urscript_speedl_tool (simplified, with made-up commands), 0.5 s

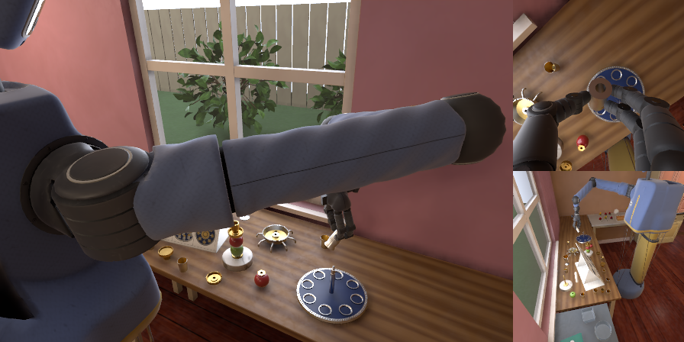R 249 691 932, 12 99 3, 29 -1 -96, 26, tips 0 -25 176, 15 26 178, -15 21 177. Base. Camera 898, -2 44 90, 100 4 0

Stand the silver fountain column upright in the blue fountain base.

speedl(in_tool([-0.041, 0.062, -0.075, 0.11, 0.60, -0.40]), a=5)
rq_move(236)
set_thumb([0.000, 0.000, 0.000])
set_index([0.000, 0.000, 0.000])
set_middle([0.000, 0.000, 0.000])
set_base([0.000, 0.000, 0.000])
